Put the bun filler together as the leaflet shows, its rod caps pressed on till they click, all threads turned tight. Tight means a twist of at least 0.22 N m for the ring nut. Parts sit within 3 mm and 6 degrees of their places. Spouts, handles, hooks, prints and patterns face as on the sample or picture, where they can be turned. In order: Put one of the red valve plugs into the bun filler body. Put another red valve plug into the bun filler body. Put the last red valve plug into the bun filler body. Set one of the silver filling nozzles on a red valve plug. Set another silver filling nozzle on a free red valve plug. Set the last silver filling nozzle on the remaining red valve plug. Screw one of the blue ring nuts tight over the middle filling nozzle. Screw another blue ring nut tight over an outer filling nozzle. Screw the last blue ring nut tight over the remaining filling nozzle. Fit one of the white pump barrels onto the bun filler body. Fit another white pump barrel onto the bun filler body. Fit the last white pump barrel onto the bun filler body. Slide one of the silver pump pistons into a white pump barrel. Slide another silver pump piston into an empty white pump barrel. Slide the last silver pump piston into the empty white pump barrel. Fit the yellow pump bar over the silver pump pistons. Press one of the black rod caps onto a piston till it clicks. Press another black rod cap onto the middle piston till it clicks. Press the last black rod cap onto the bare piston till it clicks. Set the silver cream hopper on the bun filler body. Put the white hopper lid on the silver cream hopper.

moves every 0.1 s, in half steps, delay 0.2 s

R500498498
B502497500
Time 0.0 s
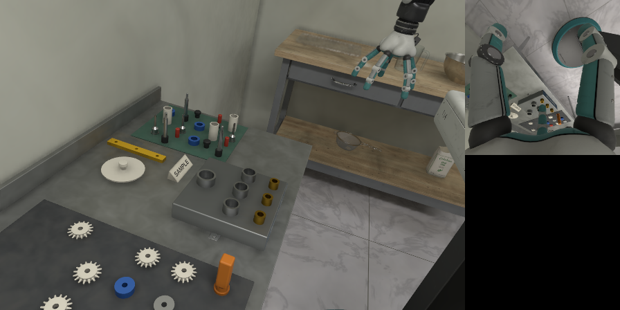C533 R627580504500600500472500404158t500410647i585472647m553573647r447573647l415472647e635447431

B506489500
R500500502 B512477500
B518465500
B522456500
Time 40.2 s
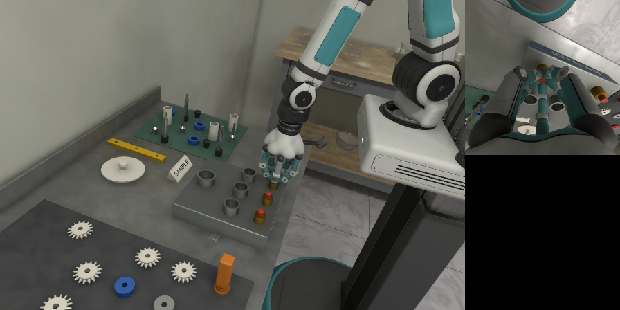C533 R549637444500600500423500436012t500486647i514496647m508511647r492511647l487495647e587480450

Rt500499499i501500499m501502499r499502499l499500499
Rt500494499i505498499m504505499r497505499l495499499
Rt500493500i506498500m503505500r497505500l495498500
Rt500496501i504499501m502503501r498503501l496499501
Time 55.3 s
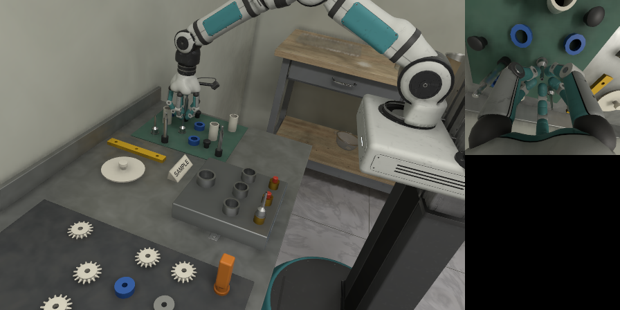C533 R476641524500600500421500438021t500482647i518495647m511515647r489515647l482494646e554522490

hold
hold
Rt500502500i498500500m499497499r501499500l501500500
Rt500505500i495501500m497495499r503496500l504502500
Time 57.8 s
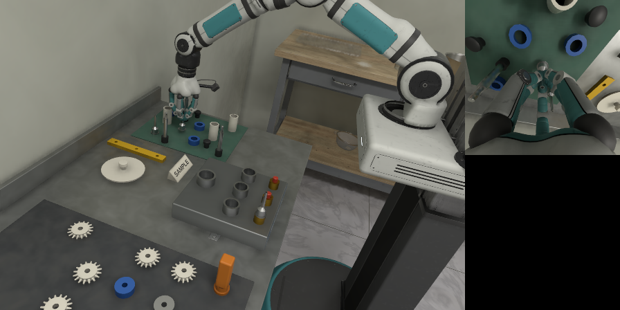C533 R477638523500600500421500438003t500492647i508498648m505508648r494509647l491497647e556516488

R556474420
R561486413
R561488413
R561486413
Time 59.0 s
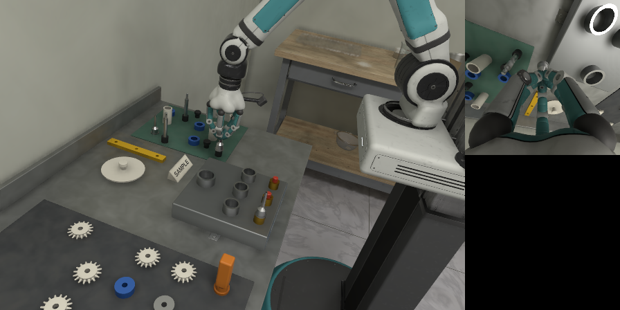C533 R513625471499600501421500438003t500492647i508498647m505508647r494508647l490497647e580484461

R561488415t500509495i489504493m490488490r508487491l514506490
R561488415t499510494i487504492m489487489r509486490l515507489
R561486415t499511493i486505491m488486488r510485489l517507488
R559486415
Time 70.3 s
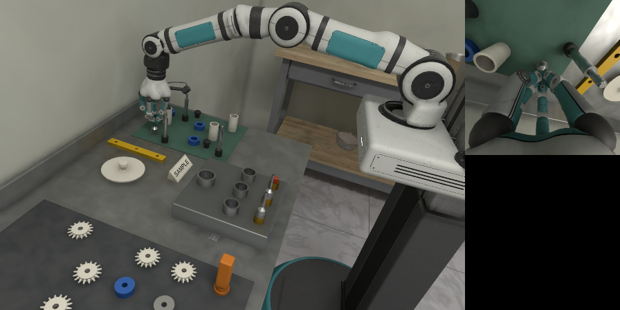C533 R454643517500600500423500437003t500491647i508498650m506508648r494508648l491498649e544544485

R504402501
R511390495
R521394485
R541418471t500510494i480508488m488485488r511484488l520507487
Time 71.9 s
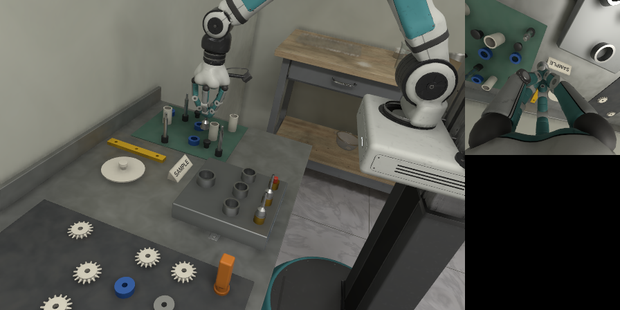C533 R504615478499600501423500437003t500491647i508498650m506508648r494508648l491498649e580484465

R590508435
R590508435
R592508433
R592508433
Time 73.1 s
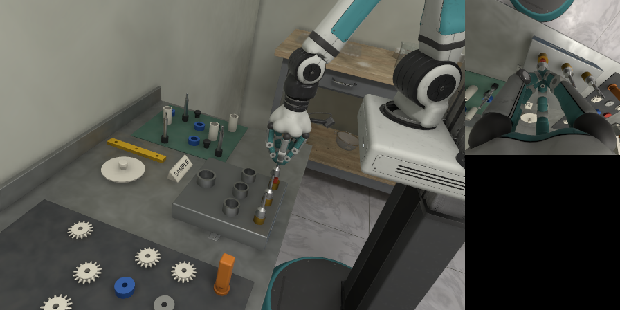C533 R549622444500600501423500437003t500491647i508498650m505508648r494508648l491498649e603473453

hold
R500500502500500498500
R500504502498500492500
R500506502498500490500
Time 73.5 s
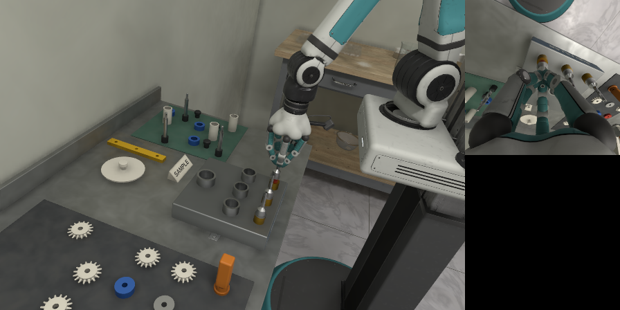C533 R549623444500600500422500437003t500491647i508498650m505508648r494508648l491498649e602474453

R500508502499500494500
R503508503
R502508502
R502510502500500500500t499508495m487485487
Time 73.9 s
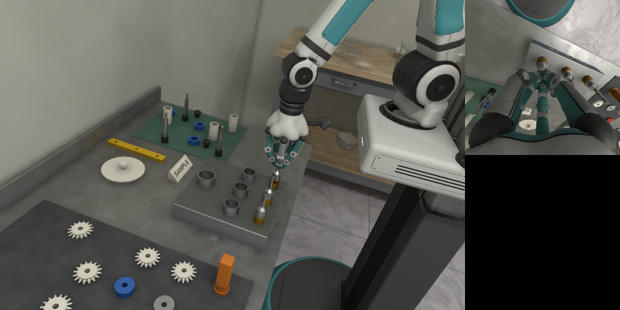C533 R549624444505600499423504437003t500491647i508498650m505508648r494508648l491498649e598475452

R502510502
R500508502
hold
R502502502
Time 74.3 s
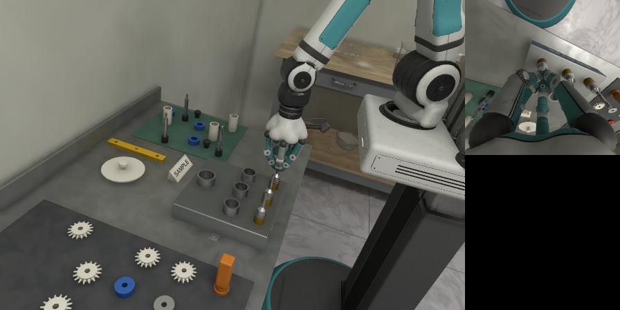C533 R549627444505600499423504437003t500491647i508498650m505508648r494508648l491498649e596476452

hold
hold
R502498502
hold
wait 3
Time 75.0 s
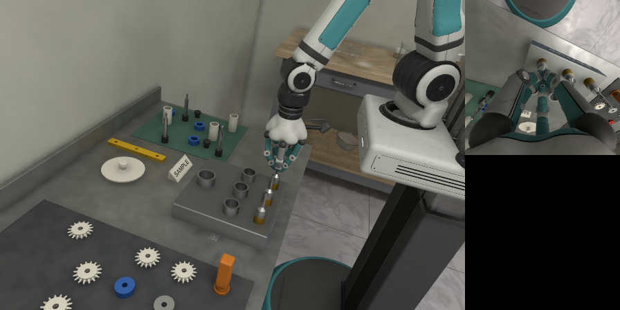C533 R549627444505600499423504437003t500491647i508498650m505508648r494508648l491498649e596476452

hold
Rt500504498i489505494m493491494r507491494l512505494
Rt500501500i499500500m499499500r501499500l501500500
Rt500499500i501500499m500501500r500501500l499500499
Ri501500498
Rt500499499i501500498m500500499r499500499l499500499
Ri501500498m500501499r499501499l499500499
Rt500495499i505498498m503504499r497503499l496499499
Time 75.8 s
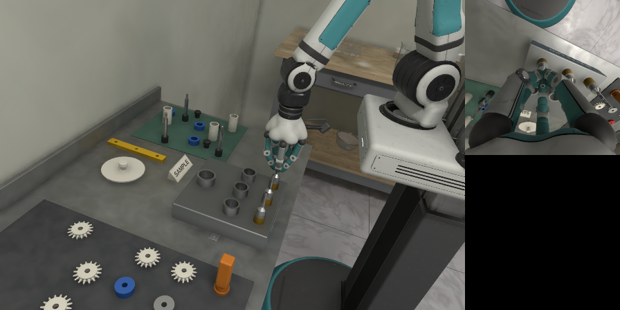C533 R549627444505600499423504437007t500489647i510498649m506510649r493510648l489497649e596476452

Rt500492499i509496497m505507498r496506498l492497498
Rt500492500i508496499m505506499r496506499
Rt500496501i505498500m503503500r498503500l496498500
Rl499499500
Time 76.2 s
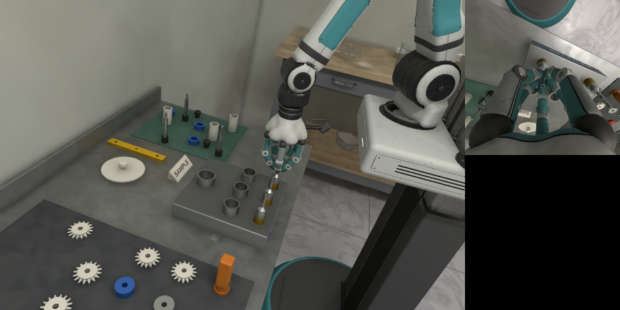C533 R549627444505600499423504437017t500484646i515496646m509513647r490513646l485496647e596476452

Ri499500500
R502490502i499500500
R502470502
R495454513500496500500t500497500i503499500m501502500r498502500l497499500
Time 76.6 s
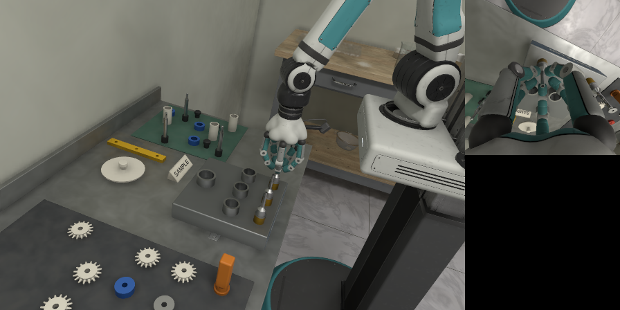C533 R549626444505600499423504437022t500481647i518494647m511515647r489515647l482494647e597475452

R480450537500488500500t500494500i506498500m503505500r496505500l494498500
R462464562500480500500t500491500i509497500m505507500r495508500l491497500
R450488581498474500500t500490500i511496500m507509500r494509500l490496500
R444504590498470502500t500490500i510496500m507509500r494509500l490496500
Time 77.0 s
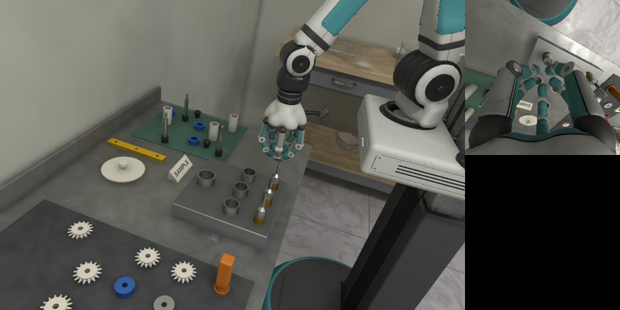C533 R545617451505600500428503431032t500475647i522493647m514519647r486519647l477493646e603473455

R443510593500466502500
R444510590500464502500i504499500
R447510585500464502500
R450510581500464502500l499500500
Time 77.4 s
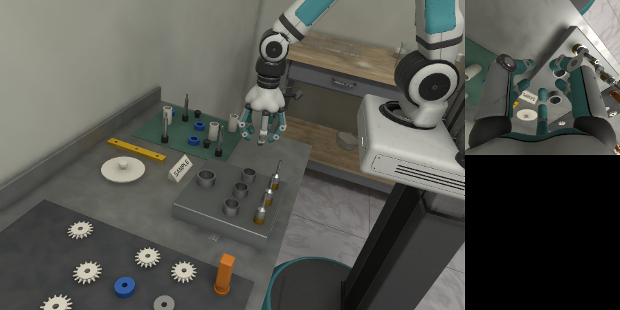C533 R531619473504600499450501413052t500466647i532489647m520528647r480527647l468489646e593477462

R454508578500462502500
R453508576499462504500
R455508575499464504500
R455508575500464502500
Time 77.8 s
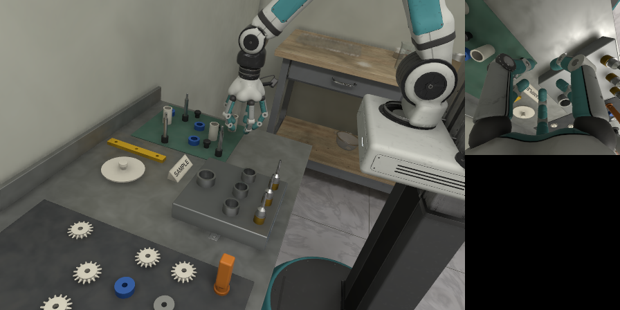C533 R520621490503600499476500403053t500466647i533490647m520528647r480528647l467489647e584482469

R453506576500464502500
R453508576500464502500
R452508578501464504500
R450508581501464504500
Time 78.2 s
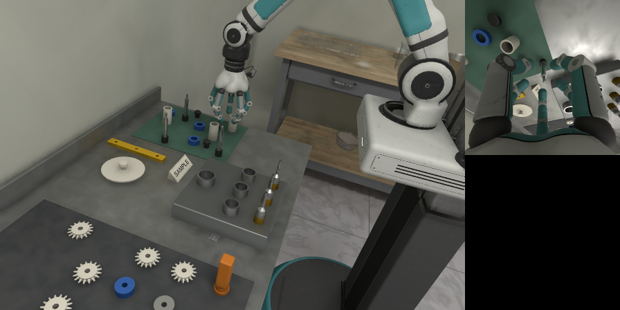C533 R510623506502600499503499400053t500466647i533490647m520528647r480528647l467489647e577488477

R449508585500464502500
R447514585500466502500
R445528586500466502500
R453546576501470504500
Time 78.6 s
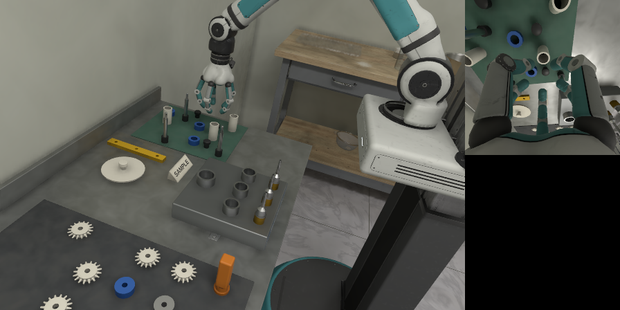C533 R498626524501600499529499404053t500466647i533490647m520528647r480528647l467489647e569498486

R469568554501476504500
R482572531500482502500
R494560511502490502500
R500536502
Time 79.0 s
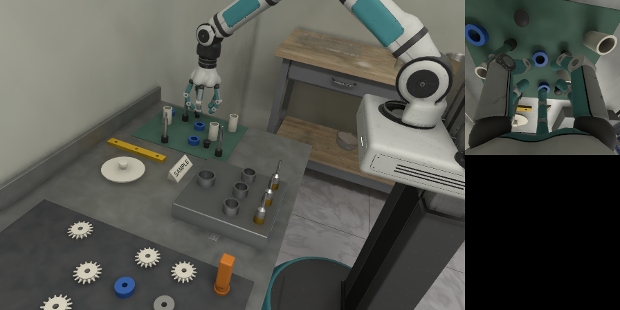C533 R491639534501600499544499410053t500466647i533490647m520528647r480528647l467489647e561513495

R503514497
hold
hold
hold
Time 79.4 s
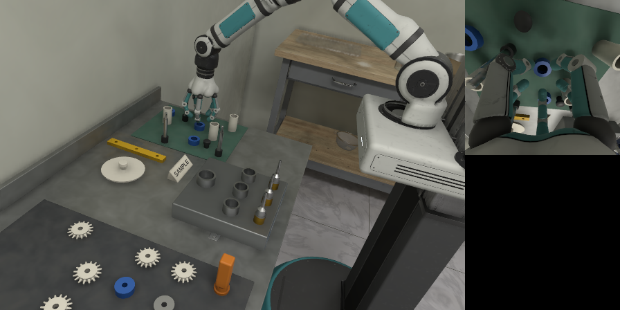C533 R491644535500600500545500411053t500466647i533490647m520528647r480528647l467489647e560516495

R502512500
R502526500
R502536500
R500534500
R502528500
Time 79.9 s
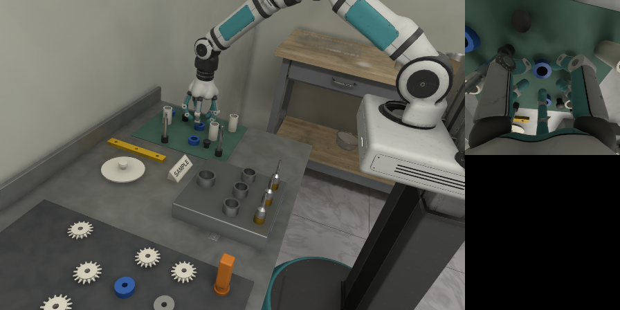C533 R491648535500600500545500411053t500466647i533490647m520528647r480528647l467489647e558519496

R502518500
R502510500
hold
hold
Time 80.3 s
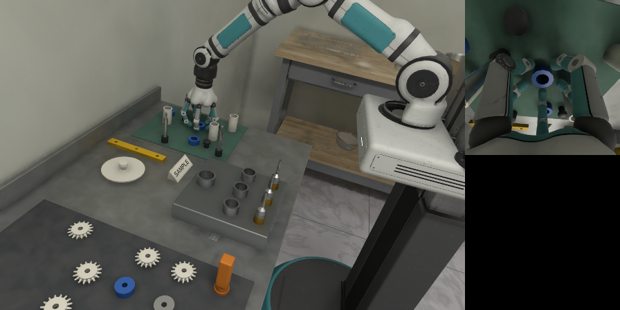C533 R491653534500600500545500411053t500466647i533490647m520528647r480528647l467489647e557522497

Rt500503500i498500500m499498500r501498500l501501500
Rt500506500i495501500m497495500r503496500l505502500
Rr503496500
Rt500506500i495502500m496496500r503496500l505501500
Rt500506500i495502500m496496500r503495500l505501500
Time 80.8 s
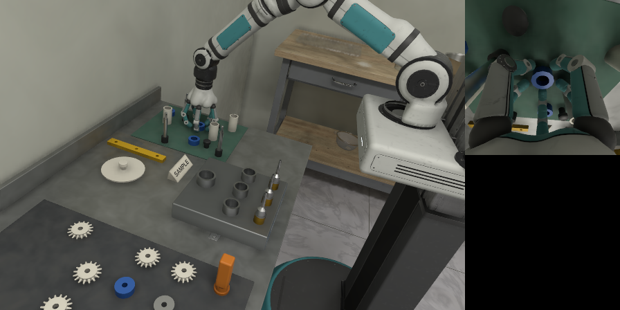C533 R491653534500600500545500411046t500470647i530490647m519525647r481526647l470490647e557522497

Rt500506500i495502500m496496500r503496500l505501500
Rt500506500i495502500m497495500r503495500l505502500
Rt500501499i499500500m500499499r501499499l505502500
Rt500504498i497501499m498496498r502497498l502501499
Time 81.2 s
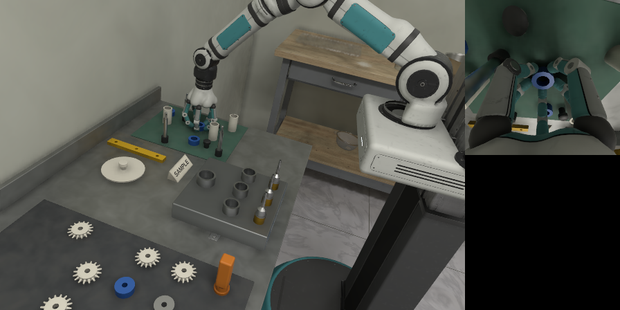C533 R491653535500600500545500411037t500475648i525492647m515522648r484522648l475492647e557522497

Rt500511495i486504494m491487493r509488493l512504494
Rt500519490i476508486m484478486r515479486l522507487
Rt500524487i470510481m481473480r519474481l528509482
Rt500523487m481474481
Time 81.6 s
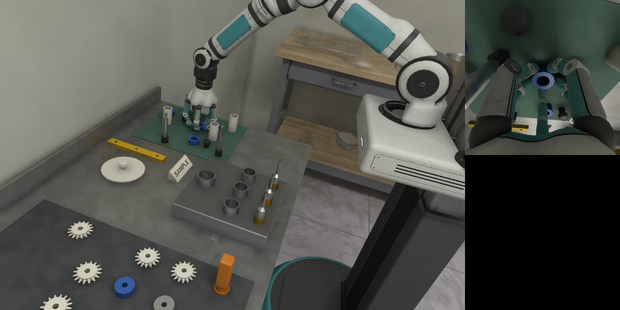C533 R491653534500600500545500411034t500476647i524492647m515521647r485521647l477492646e557522497

Ri471508482
Rr519476482
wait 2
R502478502
R504454499500498500500
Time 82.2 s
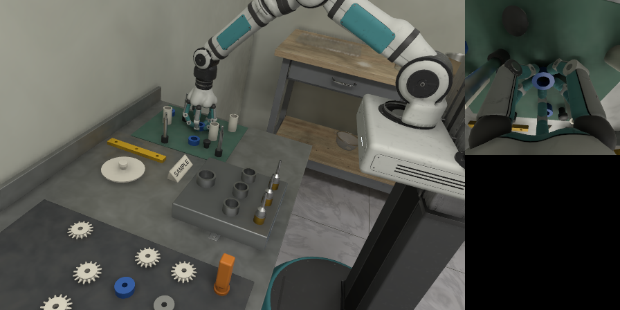C533 R491653534500600500545500411033t500477647i524493646m515521647r485520646l478493646e557522497

R507426492500494500500
R512410481500488500500
R520406461500482500500
R530414440500480498500
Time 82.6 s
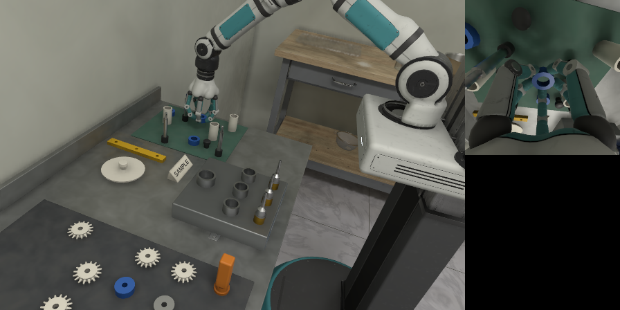C533 R492640533499600501549501413033t500477647i524493646m515521647r485520646l478493646e561512494

R536432424500478498500r520477482l526508483
R543450415498476500500
R547464406498474500500
R548470403500474498500
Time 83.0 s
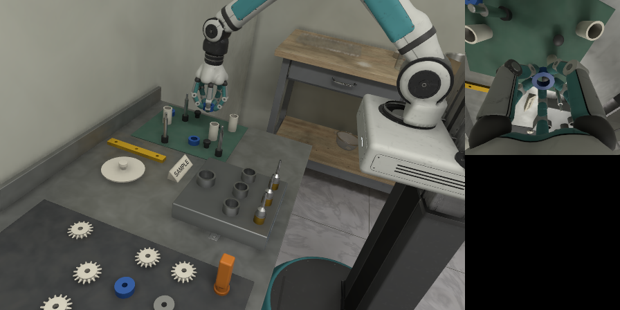C533 R499625517499600500562501422033t500477647i524493647m515521647r485520646l478493646e570496484

R548474403500472498500
R547476406498470500500
R549476405498470500500
R548474403500470498500i470508481m480475481l526508484
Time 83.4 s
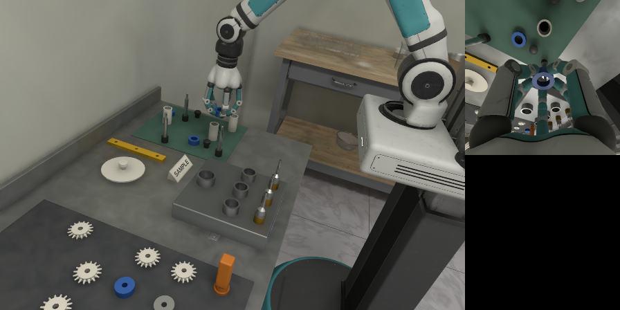C533 R509619496499600500577501437033t500477647i524493647m515521647r485521646l478493646e579486473

R548474403500470498500
R549474405498470500500
R549476405498470500500
R549476405498470498500
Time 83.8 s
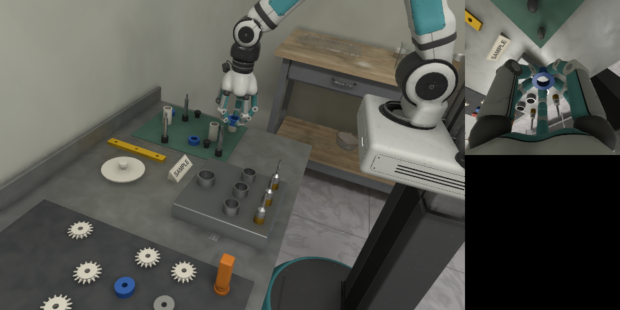C533 R521613473499600501591501458033t500477647i524493646m515521647r485521646l478493646e590478463

R549474405500470498500
R549474405500472500500
R548474403498474500500
R549476405498476498500
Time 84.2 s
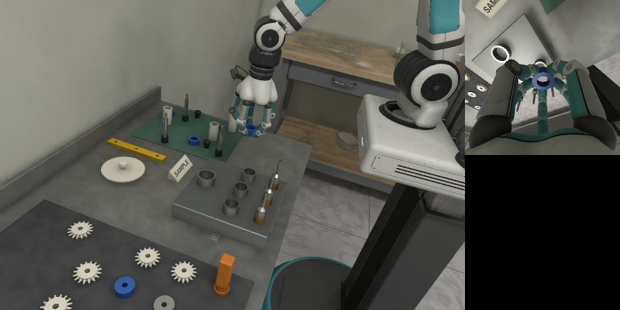C533 R530609454499600501597501477033t500477647i524493646m515521647r485521646l478493646e602474456

R549484405498476498500
R545498408498478498500
R537526426498484500500m479475480r520477483
R526552449498488500500
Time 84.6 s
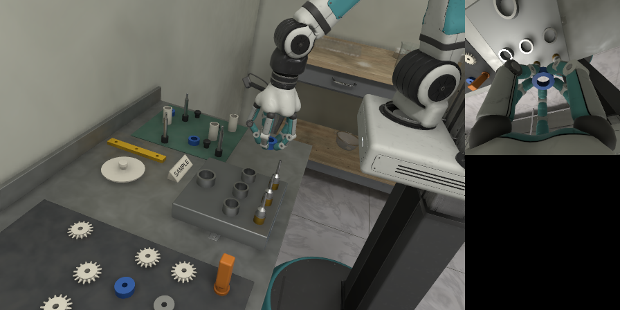C533 R541607432499600501600501496033t500477647i524493646m515521647r485521646l478493646e610472452

R513556475498492498500
R504548491498494498500
R502542500
R502540502
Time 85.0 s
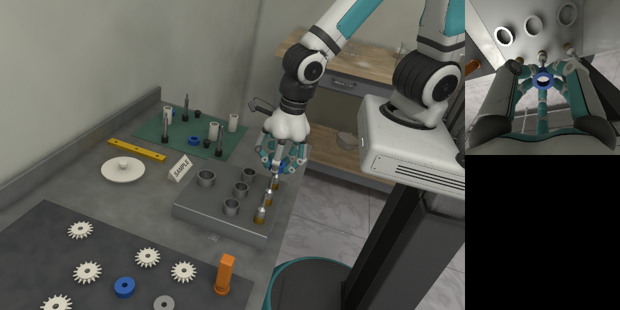C533 R543618426500600500600500502033t500477647i524493646m515521647r485521646l478493646e602474448

R500538502
R500538502
R502534502
R502528502
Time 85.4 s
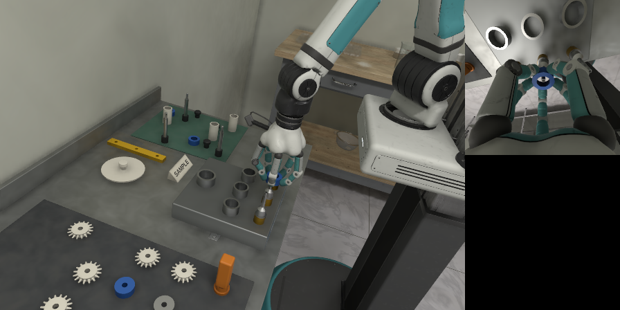C533 R543627426500600500600500502033t500477647i524493646m515521647r485521646l478493646e594477445

R502516502
hold
hold
hold
